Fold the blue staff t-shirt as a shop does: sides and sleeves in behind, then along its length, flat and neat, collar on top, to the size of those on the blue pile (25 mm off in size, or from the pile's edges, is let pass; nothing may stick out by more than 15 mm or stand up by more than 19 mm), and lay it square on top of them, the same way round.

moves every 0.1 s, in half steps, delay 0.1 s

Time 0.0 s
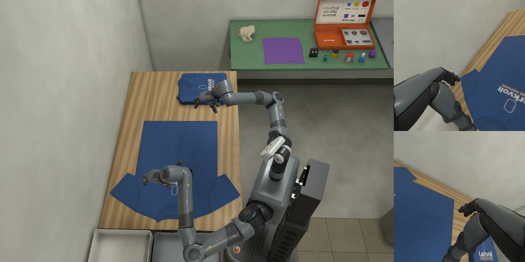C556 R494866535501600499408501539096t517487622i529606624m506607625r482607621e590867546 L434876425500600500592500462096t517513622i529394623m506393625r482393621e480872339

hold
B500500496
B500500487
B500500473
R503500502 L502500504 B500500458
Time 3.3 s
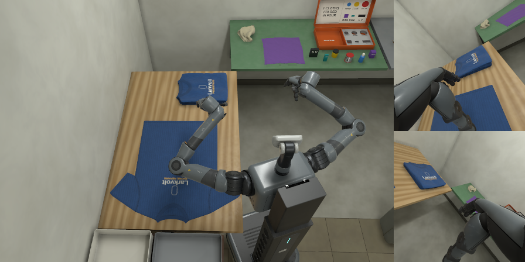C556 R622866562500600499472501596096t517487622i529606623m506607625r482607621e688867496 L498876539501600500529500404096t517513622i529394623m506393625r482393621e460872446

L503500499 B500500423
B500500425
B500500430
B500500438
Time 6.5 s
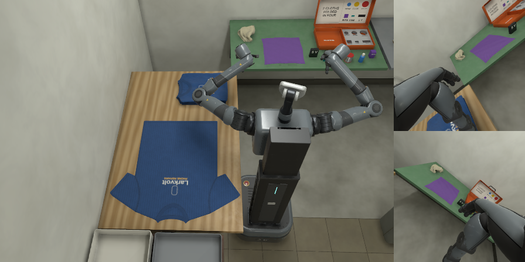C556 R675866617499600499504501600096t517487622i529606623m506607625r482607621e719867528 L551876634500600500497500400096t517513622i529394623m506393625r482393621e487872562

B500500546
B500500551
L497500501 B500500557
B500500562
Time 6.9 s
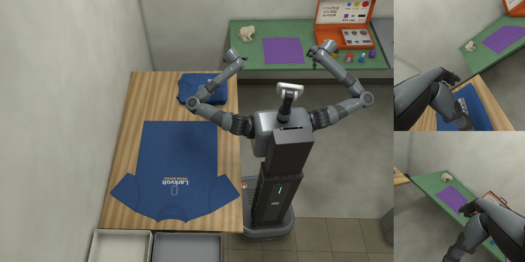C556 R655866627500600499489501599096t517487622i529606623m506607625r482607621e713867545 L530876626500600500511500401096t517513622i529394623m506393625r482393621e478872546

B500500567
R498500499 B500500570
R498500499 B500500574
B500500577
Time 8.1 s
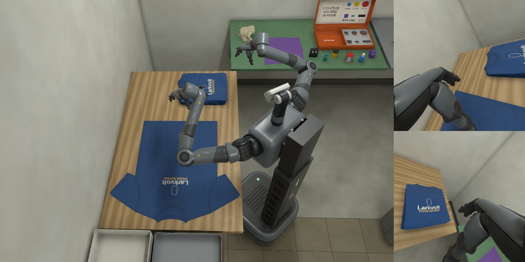C556 R550866633500600499428501569096t517487622i529606623m506607625r482607621e648867608 L456876551500600500573500431096t517513622i529394623m506393625r482393621e467872459

B500500584
B500500582
B500500579
B500500576
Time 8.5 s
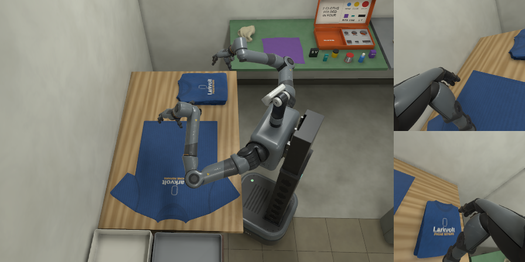C556 R516866618501600499413501549096t517487622i529606623m506607625r482607621e617867617 L444876515500600500587500452096t517513622i529394623m506393625r482393621e479872428

B500500573
B500500569
B500500565
R502500501 B500500560
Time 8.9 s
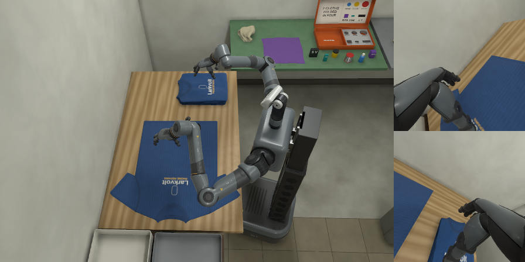C556 R490866598501600499404501529096t517487622i529606623m506607625r482607621e588867619 L442876482500600501596500472096t517513622i529394623m506393625r482393621e495872404

B500500555
L501500503 B500500549
B500500544
R502500501 B500500538
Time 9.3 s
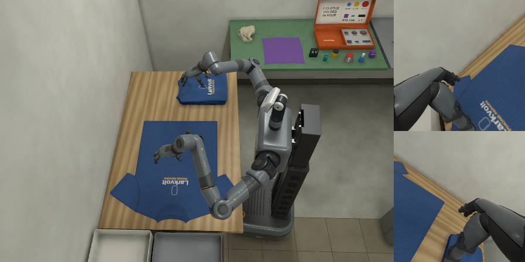C556 R473866580501600500401501513096t517487622i529606623m506607625r482607621e566867616 L445876458500600501599500487096t517513622i529394623m506393625r482393621e510872388

B500500532
B500500526
R501500503 L501498503 B500500520
B500500513
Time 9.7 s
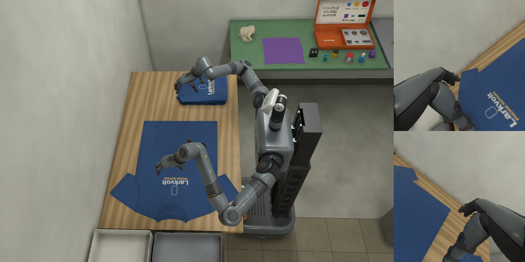C556 R465866568501600500400501504096t517487622i529606623m506607625r482607621e553867613 L448876444500600501600500497096t517513622i529394623m506393625r482393621e521872380

R501500503 B500500506
L499500502
hold
hold
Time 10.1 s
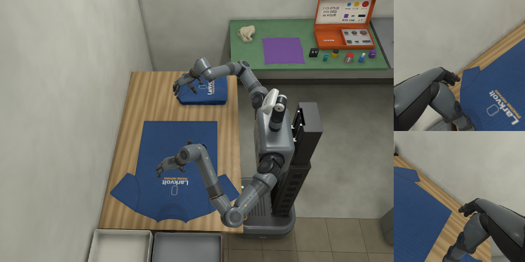C556 R464866567501600500400501502096t517487622i529606623m506607625r482607621e550867612 L449876442500600501600500498096t517513622i529394623m506393625r482393621e523872379

hold
R504512498t500503501i500497501m500497500r500497500 L506510494t500497501i500503501m500503500r500503500
R508526498t500508502i499492501m500491500r501491500 L512522491t500492502i499508501m500509500r501509500
R510536499t500511502i499489501m500488500r501488500 L518530490t500489501i499511501m500512500r501512500
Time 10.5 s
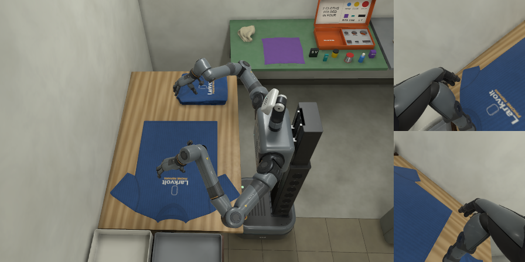C556 R464868566501600500400501502096t517489622i529604624m506605625r482605621e550867612 L449877441500600500600500498096t517511622i529396624m506395625r482395621e524872378

R511538497t500511501i499488500m500488500r501489500 L520534486t500489501i499512500m500512500r501512500
R512544496t500511500i499489500m500488500r501488500 L521538485t500489500i499511500m500512500r501512500
R514548497t500509499i499488500m500488500r501488500 L522542483t500489500i499512500m500512500r501512500
R515552498t500510500i500495500m500489500r501489500 L525544482t500489500i500505500m500511500r501510500
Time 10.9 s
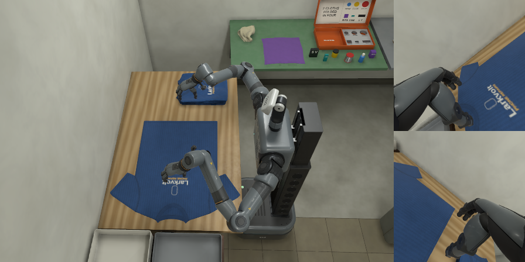C556 R467877566501600500400501502070t517503624i527589625m506590625r484590621e555871613 L454885439500600500600500498070t517497624i527411625m506410625r484411621e530875374

R514554497t500504500i500496500m500495500r500495500 L525546482t500496500i500505500m500505500r500505500
R514556497t500504500i500497500m500497500r500497500 L526548480t500497500i500504500m500503500r500503500
R516558496t500503500i500496500 L527550479t500499500i500501500
R516560496t500499500i500500499m500499500 L528552480t500489499i500505499m500504499
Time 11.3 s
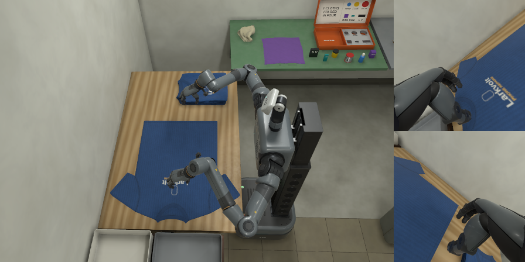C556 R470889565501600499400501503056t517510624i527583625m506582625r484582621e561877614 L459895435500600500600500498055t517490624i527418625m506418625r484418621e539878369

R516560496t500506500i500496500m500497500 L530552481t500498500i500501500m500501500
R516562496t500501500i500499500m500499500 L528552480t500492500i500506500m500503500
R518562497t500505500i500497501m500499500 L527552479t500503500i500499500m500499500
R516560496t500499500i500501500m500501500 L527552479m500499500
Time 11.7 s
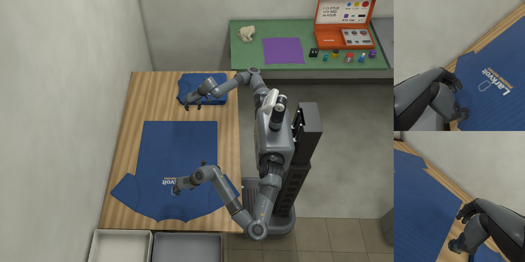C556 R474903565501600500400501503050t517513624i527580625m506580625r484581621e568883614 L465907430500600500600500498046t517484624i526422625m506421624r484419621e550880365

R515558498 L528550480
R515558498 L528550480
R515556495501498503500 L526548480
R514552497 L524544484e539496493
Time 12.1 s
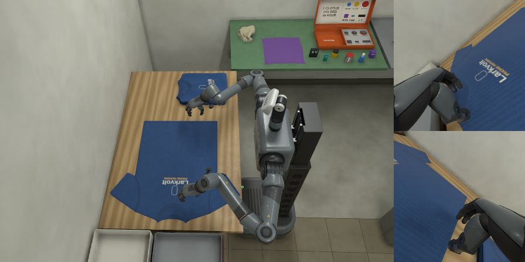C556 R477915564501600500400501502052t517512624i527581625m506581625r484581621e574889613 L471918426500600500600500498051t517487623i527419624m506419624r484419621e561881362

R513550498500500500500 L522542483
R513546498 L521540485
R511542497 L520536486
R509536496 L517530487
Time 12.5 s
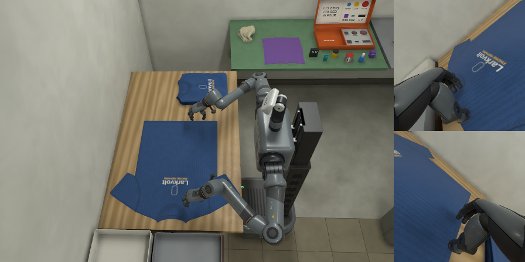C556 R480926563500600500400500502052t517512624i527581625m506581625r484581621e580892612 L476927422500600500600500498051t517487623i527419624m506419624r484419621e569881361

R508530498 L513526489
R504518500 L508514495
L503504499
L500500500
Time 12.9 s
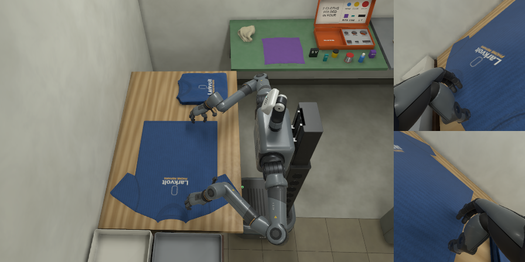C556 R482931563500600500400500502052t517512624i527581625m506581625r484581621e582894611 L479931420500600500600500498051t517487623i527419624m506419624r484419621e573882361

hold
R500500500
R500506500 L499506497
R500512500 L499514497
R499518502 L499518497
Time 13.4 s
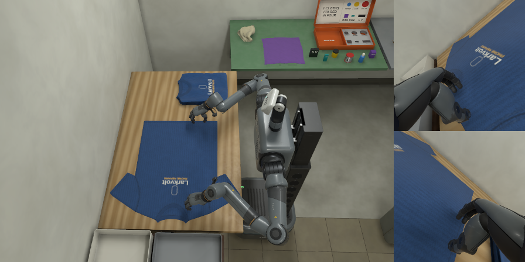C556 R482932563500600500400500502052t517512624i527581625m506581625r484581621e582894611 L479932420500600500600500498051t517487623i527419624m506419624r484419621e574882361

R499520502 L498520496
R500522500 L499522495
R500524500 L499524495
R499524502 L499524495
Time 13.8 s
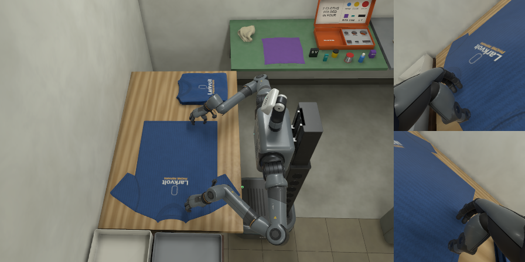C556 R481937563500600500400500502052t517512624i527581625m506581625r484581621e583896610 L478937419500600500600500498051t517487623i527419624m506419624r484419621e574884362

R501522503 L498522496
R499518502 L498520496
R500516500 L498514496
L499508497
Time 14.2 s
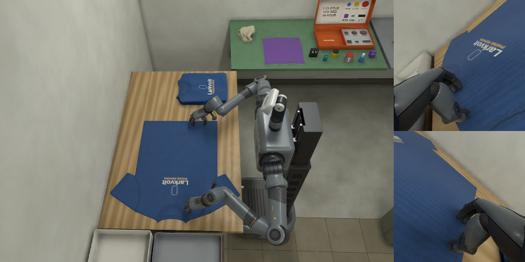C556 R481941563500600500400500502052t517512624i527581625m506581625r484581621e584897609 L478941418500600500600500498051t517487623i527419624m506419624r484419621e575886362

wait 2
R500500500
hold
R500502500 L500502500
R500504500 L500504500
R500504500 L500504500
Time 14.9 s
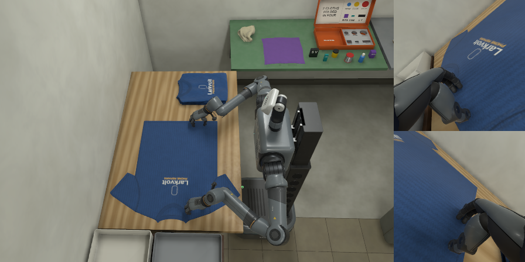C556 R481942563500600500400500502052t517512624i527581625m506581625r484581621e584898609 L478942418500600500600500498051t517487623i527419624m506419624r484419621e575887363

R500502500
hold
hold
R500504500 L500502500
R500506500 L500506500
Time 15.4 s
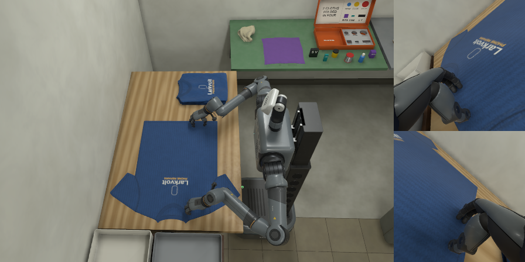C556 R481943563500600500400500502052t517512624i527581625m506581625r484581621e584898609 L478943418500600500600500498051t517487623i527419624m506419624r484419621e575887363

hold
hold
hold
R500502500 L500504500
R500506500 L500506500
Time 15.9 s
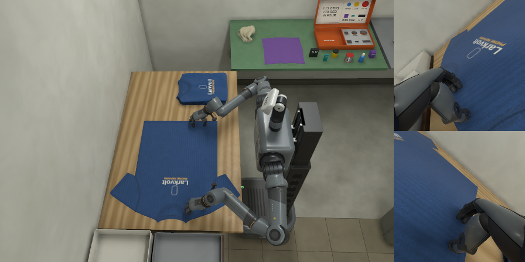C556 R481943563500600500400500502052t517512624i527581625m506581625r484581621e584898609 L478943418500600500600500498051t517487623i527419624m506419624r484419621e575888363

Li500499501m500499501
hold
L500506500
Lt499500500
Rt500503500i500497500m500497500r500497500 Lt500497500i500503500m500502500r500503500
Rt500505500i500495500m500495500r500495500 L500506500500500500500t500495500i500505500m500505500r500505500
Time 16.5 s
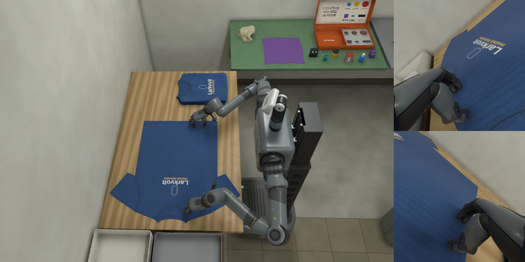C556 R481944563500600500400500502052t517513624i527581625m506581625r484581621e584899609 L478943418499600500600501498051t517487623i527420625m506420625r484419621e575888363

R500504500499500502500m500495500 L500504500
Rt500505500i500495500m500495500r500495500 L503504499500500500500t500495500i499506500m500505500r500505500
Ri500495500m500495500r500495500 Lt500496500i499506500m500505500r500505500
Rt500505500i500495500m500495500r500495500 L500504500t500496500i499507500m500505500r500505500
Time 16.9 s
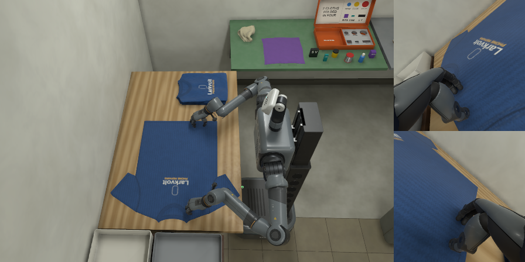C556 R482944563499600500400499502043t517516624i526575625m506576625r485575621e585899609 L478943418499600500600501498042t517484623i526425625m506425625r485425621e575888363

Ri500495500m500495500r500495500 L498504499t500496500i499507499m500505500r500505500
Rt500505500i500495500m500495500r500495500 Lt500496500i499507499m500505500r500505500
Rt500506500i500495500m500494500r500495500 Lt500495500i499507500m500505500r500505500
Rt500506500i500495500m500494500r500495500 Lt500495500m500505500r500505500
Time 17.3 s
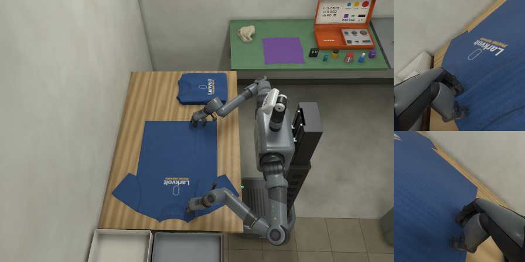C556 R482944563500600500400500502035t517518624i526569625m506570625r485569621e585899609 L478943418499600500600501498033t517481624i525432625m506431625r485431621e575888363

Rt500506500i500495500m500494500r500495500 Lt500495500i500505500m500505500r500505500
Rt500507500i500495500m500494500r500495500 Lt500495500i499507500m500505500r500505500
Rt500507500i500495500m500494500r500494500 Lt500494500i499507500m500505500r500505500
Rt500508500i499495500m500494500r500494500 Lt500494500i499507500m500505500r500505500
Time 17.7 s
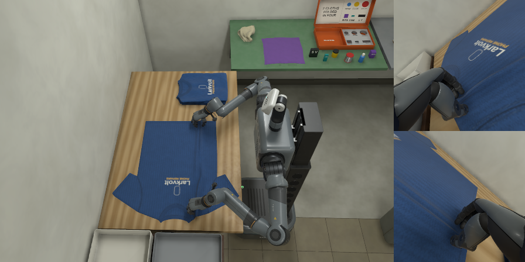C556 R482944563500600500400500502023t517523624i525564625m506563625r486563621e585899609 L478943418499600500600501498022t517476624i525438625m506437625r486437621e575888363

Rt500508500i499494500m500494500r501494500 Lt500494500i499508499m500506500r500505500
Rt500508499i499494499m500494499r501494500 Lt500494500i499508499m500506500r500505500
Rt500509499i499494499m500494499r501494500 Lt500494500i499508499m500506500r500505500
Rt500508499i499494500m500494499r501494500 Lt500493500i499507499m500506500r500506500
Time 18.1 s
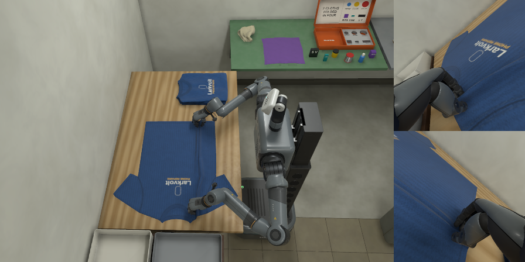C556 R482944563499600500400499502009t516530624i524557625m506556625r487555621e585899609 L478943418499600500600501498009t517470624i524446625m506443625r487443621e575888363

Rt500507499m500495500r501494500 Lt500493500m500506500r501506500
Rt500506500i500495500m500495500r500495499 Lt500493500m500506500r501506500
Rt500507500i499494499m500495500 Lt500492498i500504499m500503499r500505500
Rt501509498m500497499 Lt502480493i499512495m500506496
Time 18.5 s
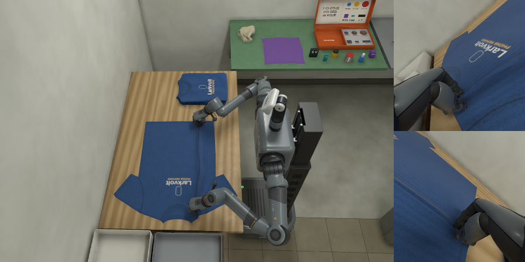C556 R482944563499600500400499502001t516534625i524553625m506551625r487549621e585899609 L478943418499600500600501498002t517468625i524449625m506448626r487450621e575888363

Rt502521492i499487495m500493496r500499500 Lt503469487i499518492m500510494
Rt504532486i498481491m500489494 Lt504466486i498520491
Rt504533485i498480491m500488494 Lt504467486m500511495
hold
Lr500501499
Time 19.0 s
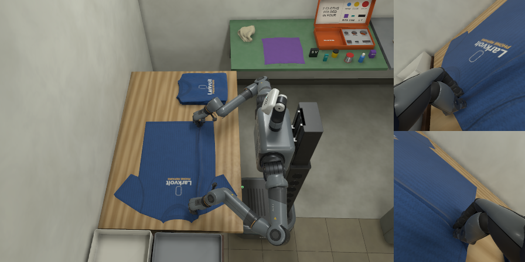C556 R482944563499600500400499502000t516536624i524551625m506550625r487548621e585899609 L478943418499600500600501498001t517466625i524450625m506448625r487451622e575888363

hold
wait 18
R499496502 L498496499
R496484502e493486508 L497486498
R495476501 L494476499
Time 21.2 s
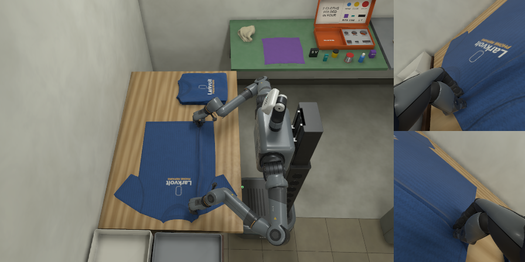C556 R481943563499600500400499502000t516536624i524550625m506550625r487547621e585899609 L478943418499600500600501498001t517466625i524450625m506448626r487452621e575888363

R492470502501500498500 L492472498
R492468502 L492470498499500497500
R489468503 L489470498
R486468503 L487466499
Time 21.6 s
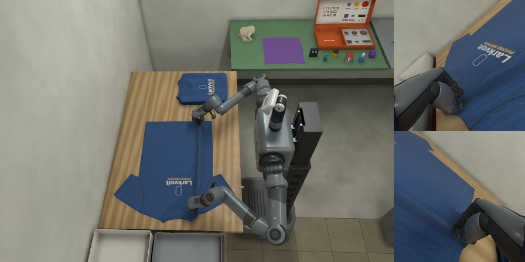C556 R480937564500600500400500502000t516536624i524550625m506550625r487547621e582896610 L476937418500600500600500498001t517466625i524450625m506448626r487452621e573885362

R485466502 L485464498e487478495
R482464503 L482464499
R477464503 L477464500
R473464502 L472464500
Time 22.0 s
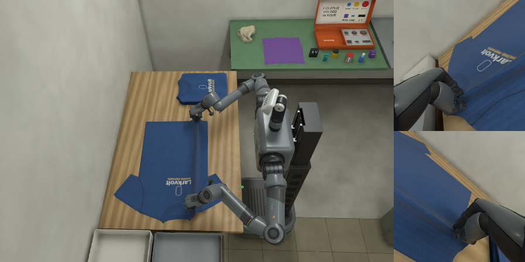C556 R476930564500600500400500502000t516536624i524550625m506550625r487547621e578893611 L473930417500600500600500498001t517466625i524450625m506448626r487452621e570881361

R469462500 L471462499
R469462500 L468462499
R467462501 L467462501
R465460500 L464460502
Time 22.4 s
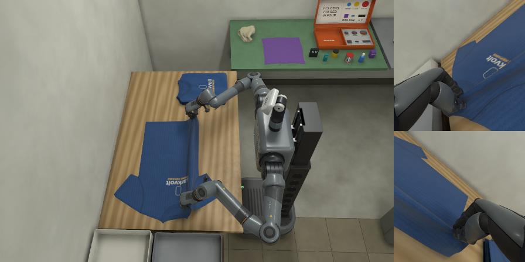C556 R470922565500600500400500502000t516536624i524550625m506550625r487547621e570891612 L467921417500600500600500498001t517466625i524450625m506448626r487452621e564879362

R462460501 L462460501
R464460502 L462460501
R465460500 L464460502
R467460501 L465458500
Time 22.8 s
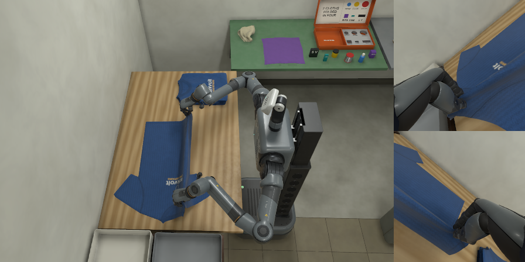C556 R462913565500600500400500502000t516536624i524550625m506550625r487547621e561889611 L459913418500600500600500498001t517466625i524450625m506448626r487452621e555879363

R467460501 L465460500
R467460501 L467460501
R467460501 L467460501
R467462501 L468462499
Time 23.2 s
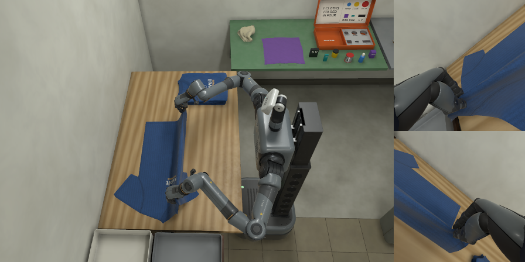C556 R455905565500600500400500502000t516536624i524550625m506550625r487547621e552887609 L451904418501600500600499498001t517466625i524450625m506448626r487452621e547878366

R467464501 L468462499
R467464501 L467464501
R468464502 L467464501
R468466502 L468466499
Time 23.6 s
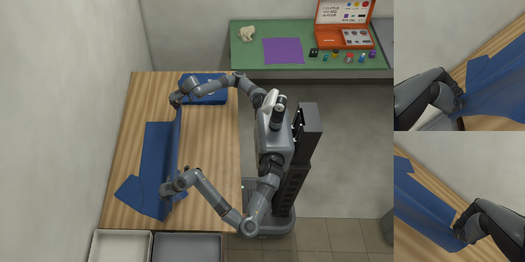C556 R447897565500600500400500502000t516536624i524550625m506550625r487547621e544884607 L444896418501600500600499498001t517466625i524450625m506448626r487452621e539877369

R468466502 L469466500
R471468501 L471468501
R473470502 L471468501
R474472501 L472472500
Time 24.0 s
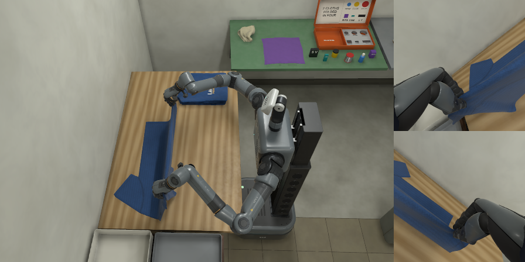C556 R440890565501600500400501502000t516536624i524550625m506550625r487547621e536881604 L437889418501600500600499498001t517466625i524450625m506448626r487452621e532876373

R474472501 L475474499
R476476502 L477476500
R478478501 L478476501
R481480500 L481480500
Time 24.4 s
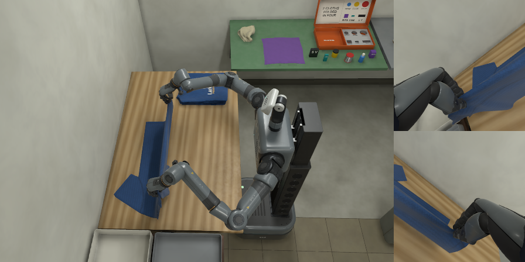C556 R434884565500600500400500502000t516536624i524550625m506550625r487547621e531878600 L431883418501600500600499498001t517466625i524450625m506448626r487452621e526874376

R484482500 L484482500
R491488499 L491490499
R497496501
L500498500
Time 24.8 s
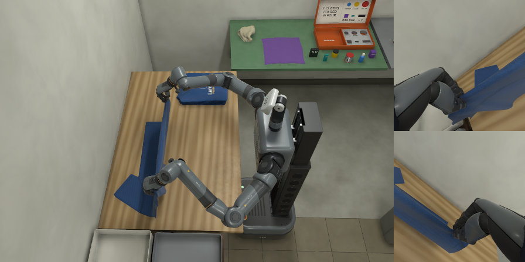C556 R431881565500600500400500502000t516536624i524550625m506550625r487547621e527876598 L427880418501600500600499498001t517466625i524450625m506448626r487452621e523872379

hold
hold
hold
hold
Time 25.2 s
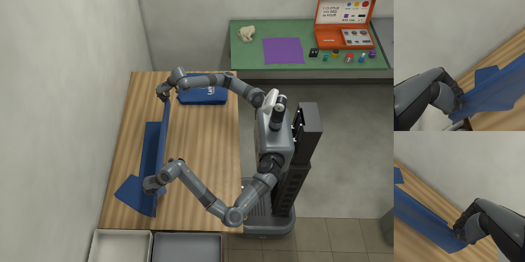C556 R431881565500600500400500502000t516536624i524550625m506550625r487547621e527876598 L427880418500600500600500498001t517466625i524450625m506448626r487452621e523872379

hold
hold
hold
hold
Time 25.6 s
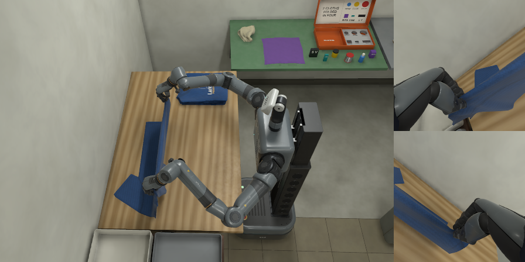C556 R431881565500600500400500502000t516536624i524550625m506550625r487547621e527876598 L427880418500600500600500498001t517466625i524450625m506448626r487452621e523872379

hold
hold
hold
hold
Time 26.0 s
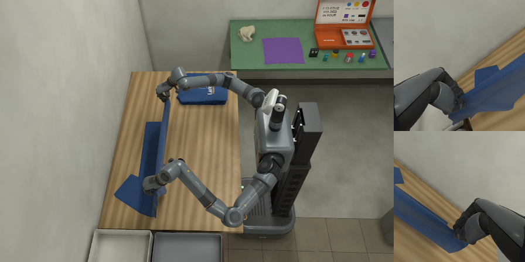C556 R431881565500600500400500502000t516536624i524550625m506550625r487547621e527876598 L427880418500600500600500498001t517466625i524450625m506448626r487452621e523872379

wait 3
R488496500 L488496500
R477494500 L477494500
R471494501 L472494500
R471494501 L471492501
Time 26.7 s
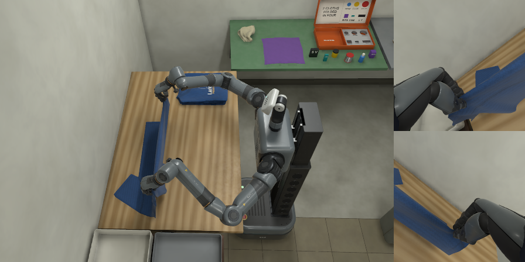C556 R428880565500600500400500502000t516536624i524550625m506550625r487547621e525875597 L424879418501600500600499498001t517466625i524450625m506448626r487452621e521872381

R471492501 L471492501
R474492501 L474492501499502502500
R476494502 L475492499
R476494502 L477494500
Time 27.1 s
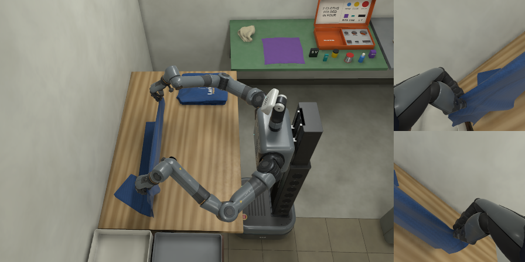C556 R422879565501600500400501502000t516536624i524550625m506550625r487547621e521873593 L418878419500600500600500498001t517466625i524450625m506448626r487452621e517870385

R478494501 L478496501
R481496500 L479496499
R483498501 L483496501
R486498501 L486498501
